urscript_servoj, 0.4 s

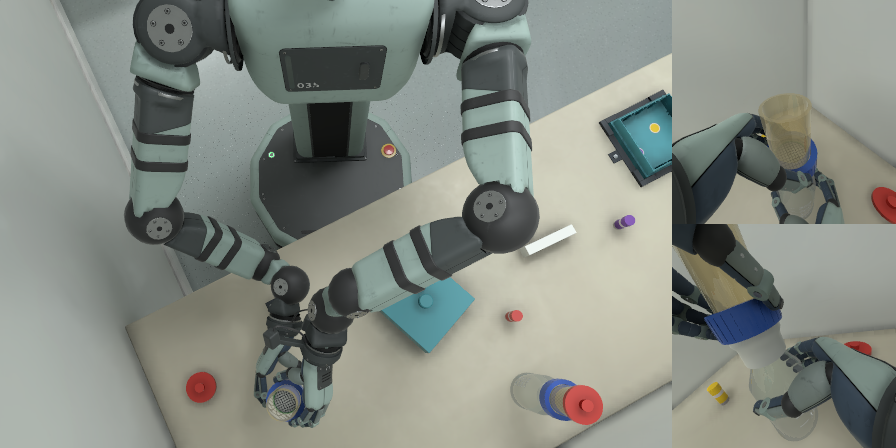R joints 56 21 64 79 -60 67 -37, 602 -96 860, 83 43 -35, 46 -89 0, 63, tips 13 2 104, 18 77 106, 3 78 105, -11 77 102. L joints 99 2 58 83 34 34 23, 600 -94 955, 24 -61 -76, -93 -37 0, 58, tips 13 -6 105, 18 -77 106, 3 -77 105, -11 -73 103. Torso joints 783. Base. Camera 512 -16 1906, -21 1 -98, 4 100 1
servoj([0.9750, 0.3646, 1.1246, 1.3778, -1.0485, 1.1755, -0.6510]) # right
rq_move(55) # right
set_thumb([0.013, 0.002, 0.104]) # right
set_index([0.018, 0.077, 0.106]) # right
set_middle([0.003, 0.078, 0.105]) # right
set_ring([-0.011, 0.077, 0.102]) # right
servoj([1.7341, 0.0293, 1.0129, 1.4521, 0.5890, 0.5936, 0.4048]) # left
rq_move(70) # left
set_thumb([0.013, -0.006, 0.105]) # left
set_index([0.018, -0.077, 0.106]) # left
set_middle([0.003, -0.077, 0.105]) # left
set_ring([-0.011, -0.073, 0.103]) # left
set_torso([0.783])
set_base([0.000, 0.000, 0.0000])

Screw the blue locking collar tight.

servoj([1.0915, 0.6576, 1.1085, 1.4402, -0.6008, 0.3881, -0.4089]) # right
rq_move(102) # right
set_thumb([0.013, 0.022, 0.103]) # right
set_index([0.017, 0.066, 0.106]) # right
set_middle([0.004, 0.072, 0.105]) # right
set_ring([-0.010, 0.073, 0.102]) # right
servoj([1.7364, 0.1375, 0.8296, 1.2964, 0.0324, 0.0147, -0.1800]) # left
rq_move(118) # left
set_thumb([0.013, -0.025, 0.103]) # left
set_index([0.018, -0.064, 0.105]) # left
set_middle([0.004, -0.067, 0.104]) # left
set_ring([-0.011, -0.069, 0.102]) # left
set_base([0.000, 0.000, -0.0001])
